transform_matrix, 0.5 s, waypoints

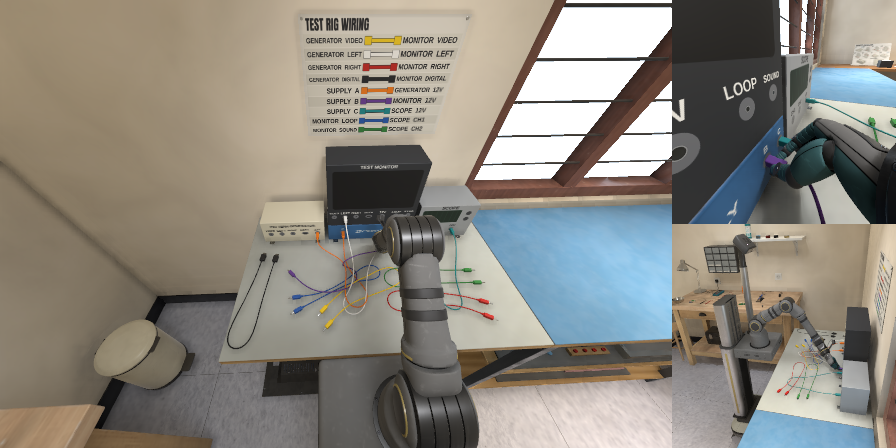R 624 -125 51, 72 2 -70, 3 -100 0, 0, tips 12 32 104, 13 50 105, 6 37 52. Base. Head -3 45. Camera 19 154 718, 71 -4 -71, -5 -100 0
matrix: 0.698 0.030 0.715 0.624 0.020 -1.000 0.022 -0.125 0.715 -0.002 -0.699 0.051; gripper: 0.000; thumb: 0.012 0.032 0.104; index: 0.013 0.050 0.105; middle: 0.006 0.037 0.052
base: 0.000 0.000 0.000
head: -0.053 0.784

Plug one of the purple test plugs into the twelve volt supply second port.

matrix: 0.697 0.037 0.716 0.622 0.024 -0.999 0.028 -0.125 0.717 -0.002 -0.697 0.050; thumb: 0.021 0.066 0.083; index: 0.021 0.017 0.083
head: -0.055 0.784
